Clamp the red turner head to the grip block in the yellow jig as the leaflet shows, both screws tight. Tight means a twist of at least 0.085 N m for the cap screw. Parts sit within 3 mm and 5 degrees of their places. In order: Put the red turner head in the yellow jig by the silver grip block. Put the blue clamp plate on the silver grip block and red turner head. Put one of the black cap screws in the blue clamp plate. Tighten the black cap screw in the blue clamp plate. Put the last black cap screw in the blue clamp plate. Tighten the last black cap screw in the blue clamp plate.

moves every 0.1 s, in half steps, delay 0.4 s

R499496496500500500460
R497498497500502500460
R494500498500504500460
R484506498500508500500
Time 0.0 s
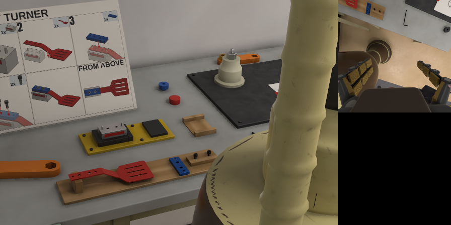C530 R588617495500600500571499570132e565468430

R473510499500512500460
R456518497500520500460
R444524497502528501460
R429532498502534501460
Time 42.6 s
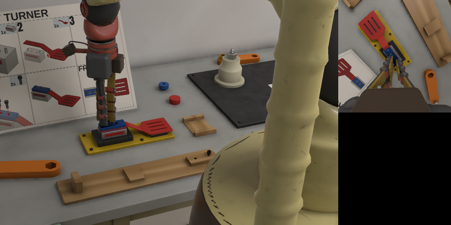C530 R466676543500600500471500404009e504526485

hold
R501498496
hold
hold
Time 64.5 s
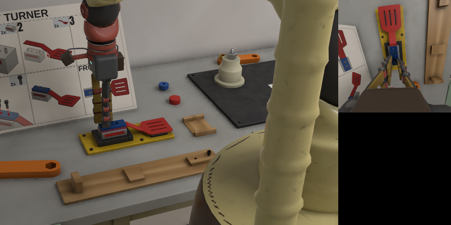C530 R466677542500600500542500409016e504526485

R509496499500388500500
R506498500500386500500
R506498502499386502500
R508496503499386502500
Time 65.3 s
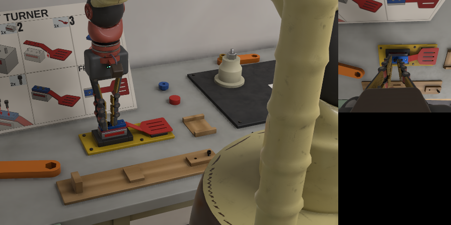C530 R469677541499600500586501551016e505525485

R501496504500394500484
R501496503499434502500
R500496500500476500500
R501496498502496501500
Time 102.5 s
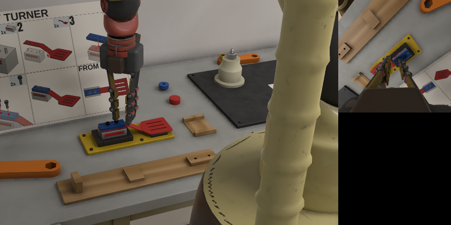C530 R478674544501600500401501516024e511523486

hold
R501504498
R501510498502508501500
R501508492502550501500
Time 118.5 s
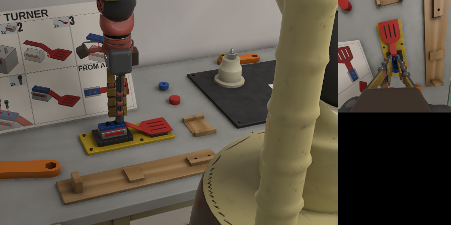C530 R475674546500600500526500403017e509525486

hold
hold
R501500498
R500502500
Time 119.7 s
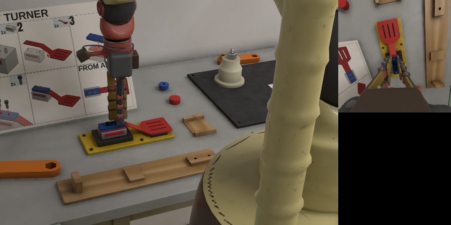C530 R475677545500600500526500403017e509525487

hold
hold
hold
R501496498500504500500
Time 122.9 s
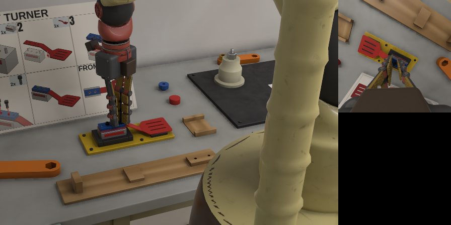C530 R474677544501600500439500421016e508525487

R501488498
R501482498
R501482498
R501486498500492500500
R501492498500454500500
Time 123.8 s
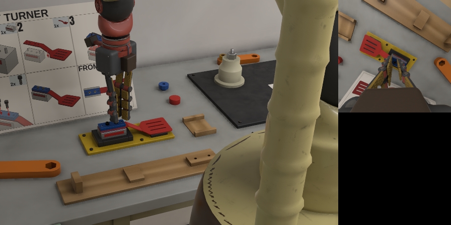C530 R474674544500600500444501417016e509523486

R493496495500390500500
R491498495499390502500
R491498497499388502500
R491498497500388500500
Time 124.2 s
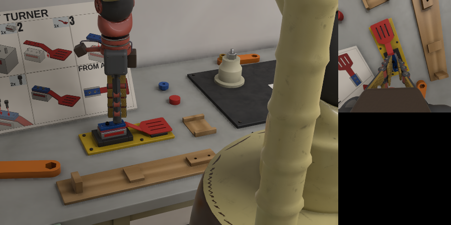C530 R473674544500600500528500404016e508523486

R489496496500388500500
R487496493500388500500
R487496495499388502500
R489498494499388502500
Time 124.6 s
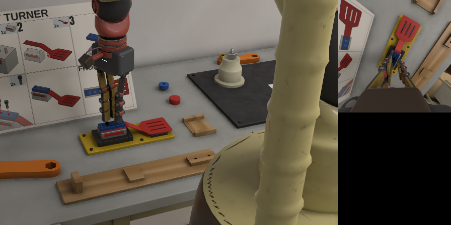C530 R471674543500600500589500455016e507524485

R491498495500388500500
R493498495500388500500
R492496497500390500500
R495498496499390502500
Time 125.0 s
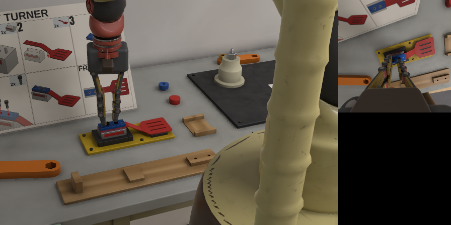C530 R469674543499600500597501525016e506524485

R497498497499388502500
R499498497500388500500
R499496497500396500500
R501496498500434500500
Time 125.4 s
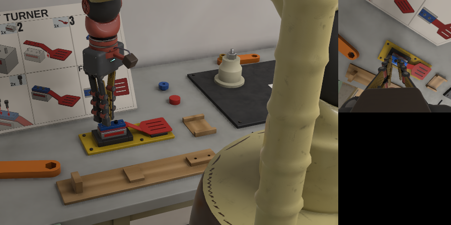C530 R467674542500600500539500592016e505525485

hold
R501496498500496500500
hold
hold
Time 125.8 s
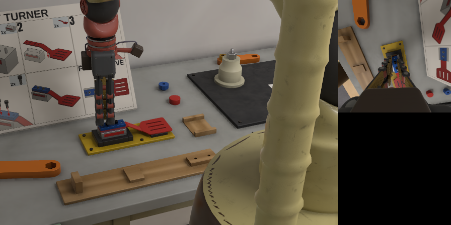C530 R466674542500600499472501596016e504525484

hold
R503500499
R503502499
R500506500
R500506500
R501504498
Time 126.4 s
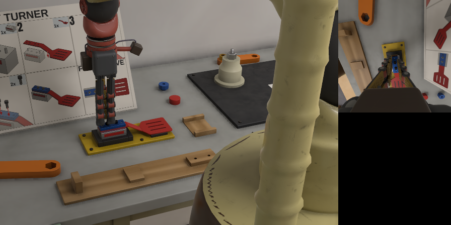C530 R466674542501600499470501595016e504525485

R501500498502500501484
hold
R503498497
hold
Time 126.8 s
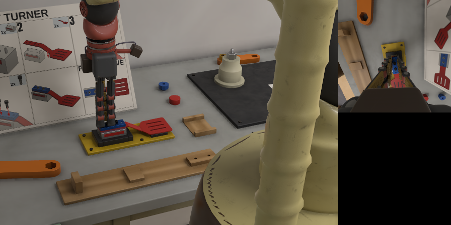C530 R466676542501600499470501595016e504526485

hold
R500496500
hold
hold
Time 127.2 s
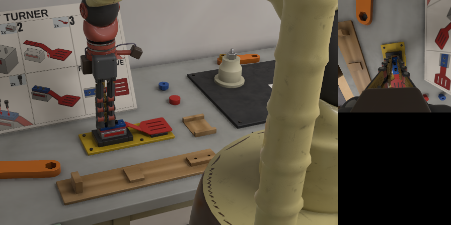C530 R466677542500600500470500595016e504527485

R501496498500504500500
R500496500500518500500
R500496500500536500500
R499496502500546500500
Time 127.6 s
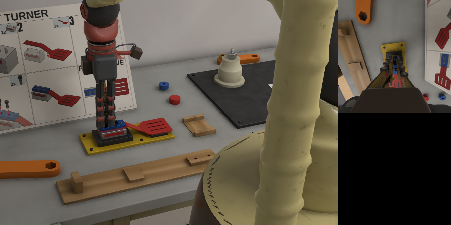C530 R466677542500600500470500595009e504527485

R502496501500546500500
R502496501502546501500
R502496501502546501500
R502496501500546500500
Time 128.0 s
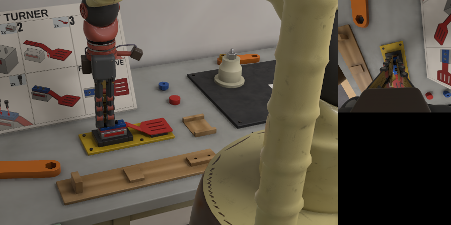C530 R466677542501600500483501599009e504527485

R502496501500544500500
R502496501500544500500
R502496501500546500500
R504496501500546500500
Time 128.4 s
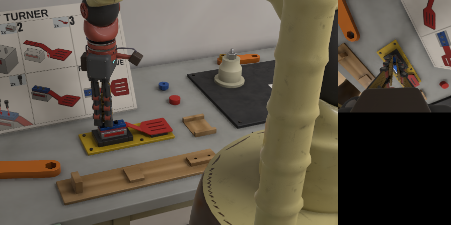C530 R466677543500600500521500598009e504527485

R504496501500542500514
R503496499500528500508
hold
R503496497
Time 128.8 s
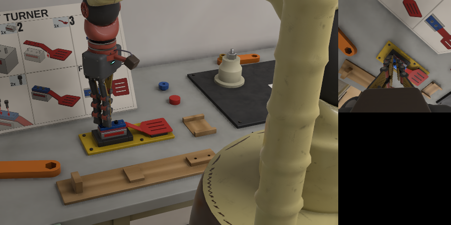C530 R466677544500600499548500588008e504527486

hold
hold
hold
hold
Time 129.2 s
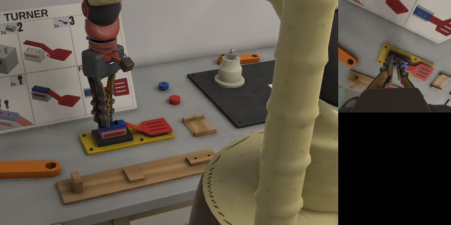C530 R466677544500600499565501576011e504527486

R501486498
R501472496500500500540
R505446493500500500540
R510426484500500500540
R519416471502500501540
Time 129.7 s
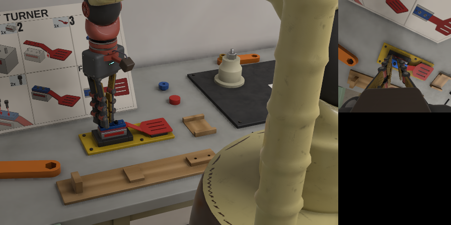C530 R467677544500600499565501576017e505527486

R527420459500500500540
R525440464498500499540
R516462478498500499533
R508484490
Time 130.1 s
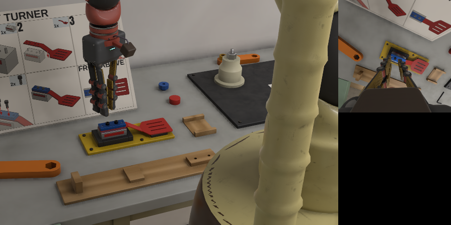C530 R468665542499600500565501576025e507519483

hold
hold
hold
hold
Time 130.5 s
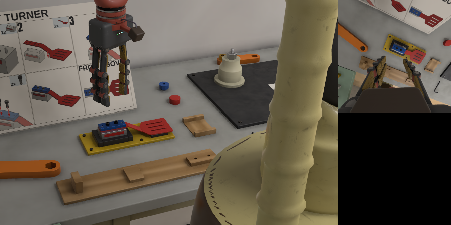C530 R472654535499600500565501576060e511508476

hold
hold
hold
hold
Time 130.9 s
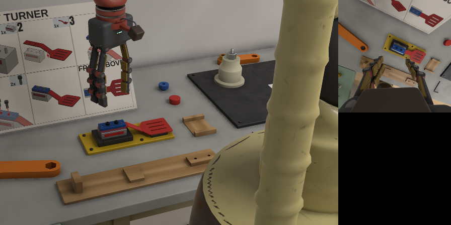C530 R472654536500600499565501576071e511507475

R501496498
hold
hold
hold
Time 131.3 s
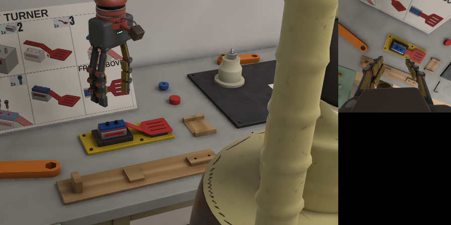C530 R472654536500600499565501576071e512507475

hold
hold
hold
hold
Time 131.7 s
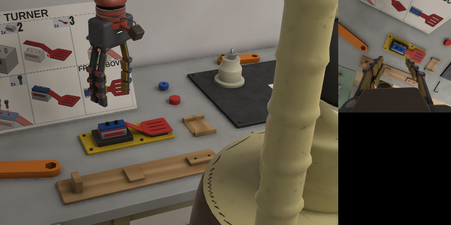C530 R472654536499600499565501576071e511507475

done
